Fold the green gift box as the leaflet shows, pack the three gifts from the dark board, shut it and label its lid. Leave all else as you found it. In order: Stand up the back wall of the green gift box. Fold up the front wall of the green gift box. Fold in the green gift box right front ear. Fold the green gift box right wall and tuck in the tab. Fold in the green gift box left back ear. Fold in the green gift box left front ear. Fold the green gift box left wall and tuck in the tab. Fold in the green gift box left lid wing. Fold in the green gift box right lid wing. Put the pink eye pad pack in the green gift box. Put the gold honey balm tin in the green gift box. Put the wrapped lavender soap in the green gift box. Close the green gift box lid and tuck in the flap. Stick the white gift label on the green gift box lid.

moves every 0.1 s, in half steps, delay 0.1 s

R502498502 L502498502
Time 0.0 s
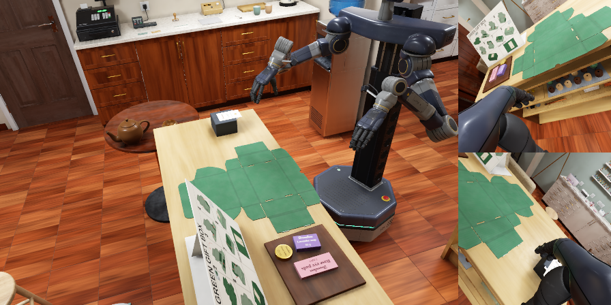C537 R533682598500600500418500442096t515488623i521606624m504606625r487607622l472604602e559675677 L622698523500600500582500558096t515512623i521394624m504394625r487393622l472396602e704696533

B502502499
B506508496
B512516493
B517524489
B523531485
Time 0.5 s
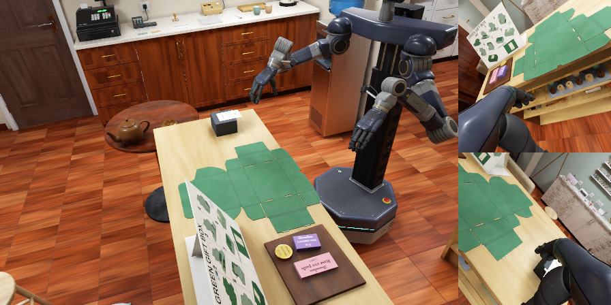C537 R531681594500600500417500444096t515488623i521606624m504606625r487607622l472604602e560675672 L619698517500600500583500556096t515512623i521394624m504394625r487393622l472396602e701696524

B528537482
B533543480
B536547478
B538550476
B540553475
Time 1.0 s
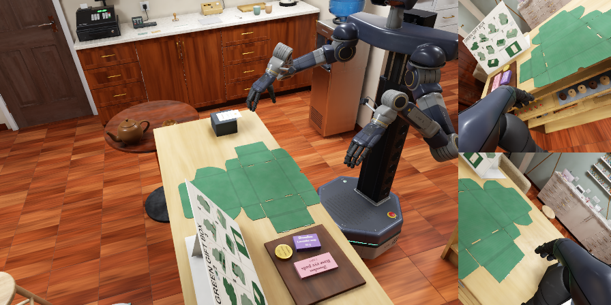C537 R526682575500600500413500451096t515488623i521606624m504606625r487607622l472604602e560675651 L607698492500600500587500549096t515512623i521394624m504394625r487393622l472396602e690696493

B542554475
L502500500 B542554475
B540552475
B538550476
B536547478
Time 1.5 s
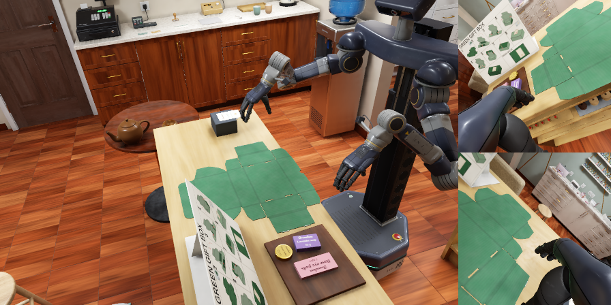C537 R518682552500600500409500459096t515488623i521606624m504606625r487607622l472604602e559675626 L590699462500600500591500541096t515512623i521394624m504394625r487393622l472396602e673696456

B532543480
B528537482
B523530485
B517523489
B511516493
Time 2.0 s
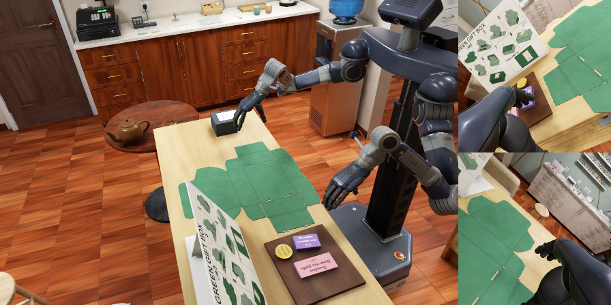C537 R511682539500600500406500465096t515488623i521606624m504606625r487607622l472604602e557675610 L578699444500600500594500535096t515512623i521394624m504394625r487393622l472396602e660696433

B506508496
hold
hold
hold
hold
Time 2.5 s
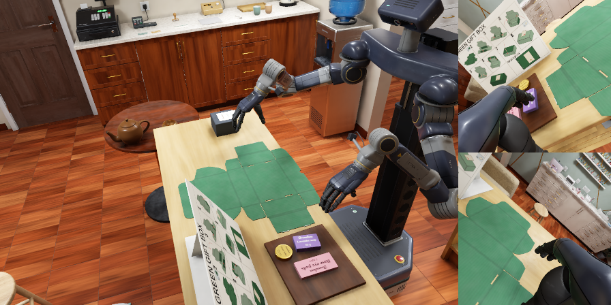C537 R511681538500600500406500466096t515488623i521606624m504606625r487607622l472604602e557675608 L577698443500600500594500534096t515512623i521394624m504394625r487393622l472396602e658696431

hold
hold
hold
hold
R494528519502500496500 L469506508500504496500
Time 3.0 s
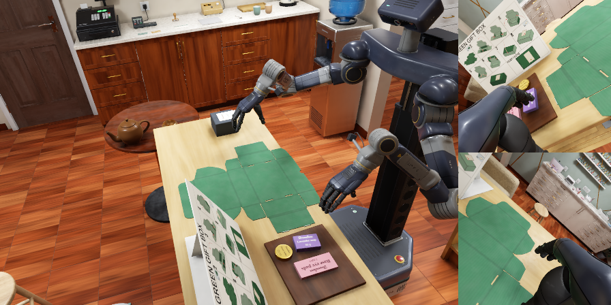C537 R510681538500600500406500466096t515488623i521606624m504606625r487607622l472604602e557675608 L577698443500600500594500534096t515512623i521394624m504394625r487393622l472396602e659696431

R484562536503500490500 L432516514503508492500
R474590551506500485500 L397524520503510490500
R471602561506500483500 L376528524503512488500
R475594556506500485500e527532525 L368528525503514488500e388454507
R483572544503500488500 L372526526501514488500e391450518
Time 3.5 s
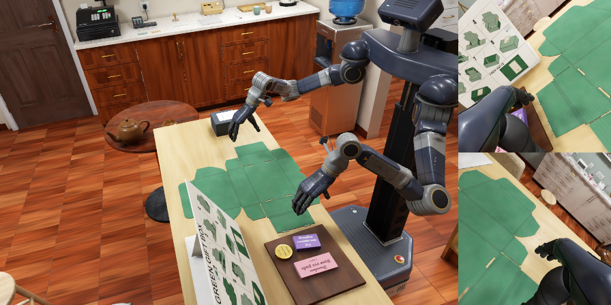C537 R505704551514599505407514466096t515488623i521606624m504606625r487607622l472604602e564685614 L549705449511599503596489524096t515512623i521394624m504394625r487393622l472396602e634688430

R493538525503500494500 L395522522501512490500e406458525
L420518515503508494500e431470526
R504498500 L457508507
L490500501500502502500
L502498498
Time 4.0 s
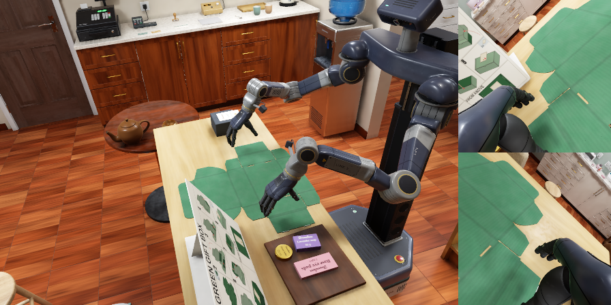C537 R504709554516598506407517466096t515488623i521606624m504606625r487607622l472604602e565687616 L531709452518598503597482517096t515512623i521394624m504394625r487393622l472396602e619680436

hold
hold
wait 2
L504498500
hold
hold
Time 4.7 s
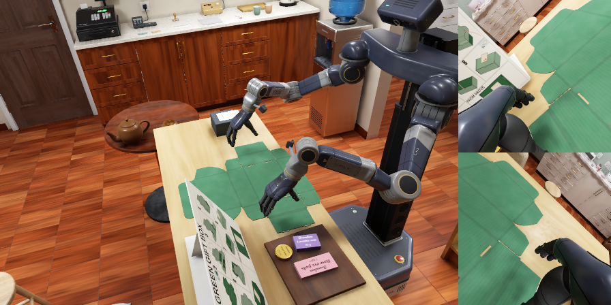C537 R504709554516599506407517466096t515488623i521606624m504606625r487607622l472604602e565687615 L531709452517599503597483517096t515512623i521394624m504394625r487393622l472396602e619681435

hold
R502522502 L502522502
R504548504 L504548504
R504564502 L504564502
R502564500 L502564500
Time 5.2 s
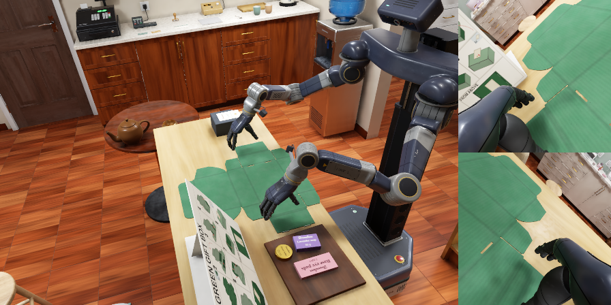C537 R504718555516598506407517466096t515488623i521606624m504606625r487607622l472604602e568691616 L531718453517598503597483517096t515512623i521394624m504394625r487393622l472396602e621685437

R502548500 L502548500
R502528500 L502528502
R504516500 L504518500
hold
R500514500 L502514500
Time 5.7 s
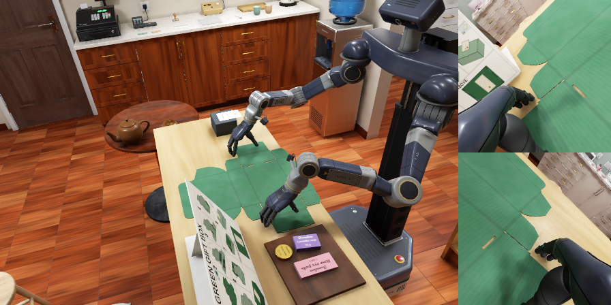C537 R504724555514599505407515466096t515488623i521606624m504607624r487607622l472604602e571695615 L531724453514599502597486517096t515512623i521394624m504394624r487393622l472396602e623689438

hold
hold
R506506503m500501502 L504506502m500498502
R507500505m500502502 L507502505
R515500508 L517502508
R529502511e508502515 L531502512e515504492
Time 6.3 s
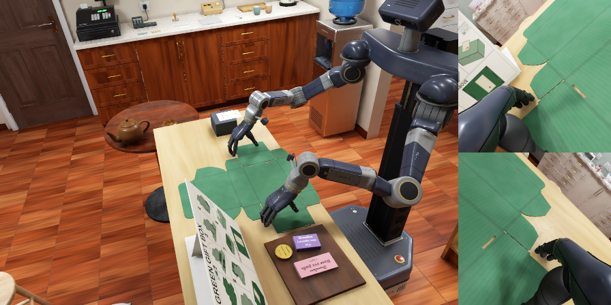C537 R504723555514599505407515466096t515488623i521606624m504608626r487607622l472604602e572695616 L532723453515599502597485518096t515512623i521394624m503392626r487393622l472396602e624689438

R550504520m499497501 L552504520e529512489
R567504528m499494501 L569504528m501506501
R573504531m500493501 L577504531m501507501
R571504528501498494500m500492501 L575504531m501508501
R565502526m500492501 L567502528m501507501
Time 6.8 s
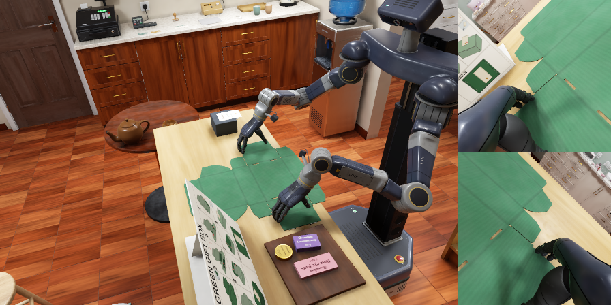C537 R517723560514599505407515466096t515488623i521606624m504610625r487607622l472604602e579700622 L545723458515599502597485518096t515512623i521394624m504390625r487393622l472396602e633694436

R558502523m500493501 L558502523501498494500m501507501e532516502
R544504517 L544504517e522508499
R531504512 L531504512
R517502506 L517502506
Rm501496501 Lm500503501
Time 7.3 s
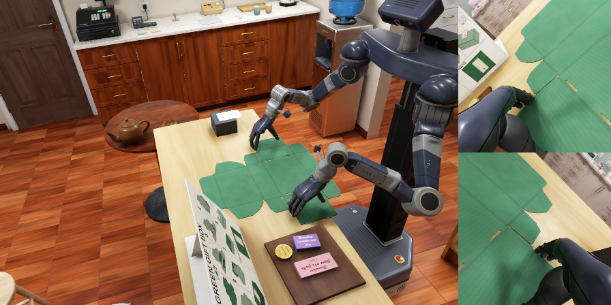C537 R530723565515599505408516465096t515488623i521606624m504606625r487607622l472604602e590706625 L558723463516599502597484518096t515512623i521394624m505394625r487393622l472396602e641699437

L504504502m499503501
L504504502502500498500
hold
Lm500502501
R504500500t500504501i500496501m500494500r500496500l500497502 L504500500
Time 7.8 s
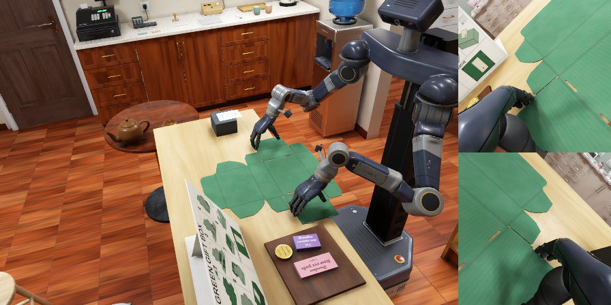C537 R530723565515599505408516465096t515488623i521606624m504606625r487607622l472604602e589706625 L558723463515599503597484518096t515512623i521394624m504395625r487393622l472396602e642699437

R502484502t500512501i500489501m500487500r500488500l500491505 L502482500
R500464502t500513501i500487501m500488500r500488500e473476507 L500464502
R498452500t500506501i500495500m500501500r500493500 L501464512500506500500m500499500
R496448498498502502500t500512501i500495501m500498500r500494500l501495502 L502474532500514504500m500497499
R493452495485512506500t500503500i500497500m500496500r500497500l501498501 L506484573499532510500
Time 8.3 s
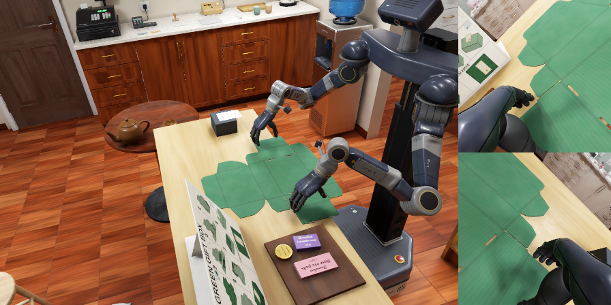C537 R529717565516598506408517465079t515500625i521593626m504594625r488595622l472596607e585702626 L558718464516599503597484517096t515512623i521394624m504396626r487393622l472396602e639697435

R485456492471524511500m500495500r500496500l500497501 L509490610500548516500e490510513
R477460489456540517500t500499499m500496500 L509494632502558518500e482510516
R474464485447550522500t500509500i500497500m500497500 L506496640502560516500e471508521
R470470480443554522500t501525498i500489500m500493499 L498504639502558514500e459504527
R468476478448556518500t500498500i500499500m500499500l500499500 L493512632505554511500e452500531
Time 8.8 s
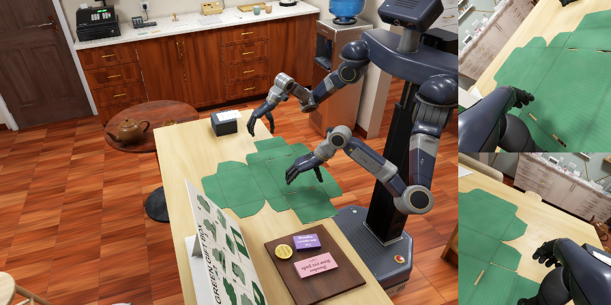C537 R523704560497595468400495496065t515509625i521588626m504589625r488590622l472592608e593710620 L559715497502600499595498468096t515512623i521394624m504394625r487393622l472396602e631699441

R471484476460550512500i500503500 L491522614505546507500e454502531
R472490477471542503500l501500500 L490528589504536504500e465504528
R472496483475534489500l500501500 L494534552504520502500e490510519
R471500491475528473500 L498536516
R468504498466520460500l500499500 L500534498
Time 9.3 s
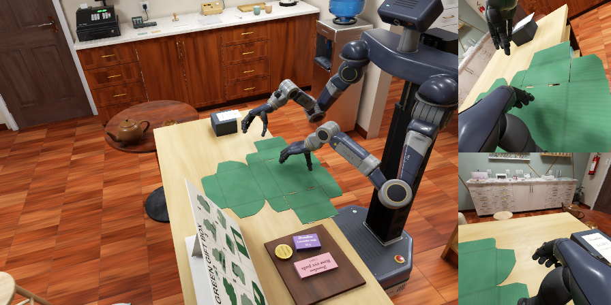C537 R514701554476581446407496535069t515505625i521589626m504589625r488590622l472592608e594714613 L557722521498600501579503439096t515512623i521394624m504394625r487393622l472396602e624699447

R465504504457514451500l501500500 L502530496500500502500
R463504508452512444500l500499500 L504518498497500510500
R463506508448510442500l500499501e458470499 L506518499494498517500
R463508506450508444500l500500501 L506520499493500523500
R465508506455508451500 L506520499491500527500t501498501
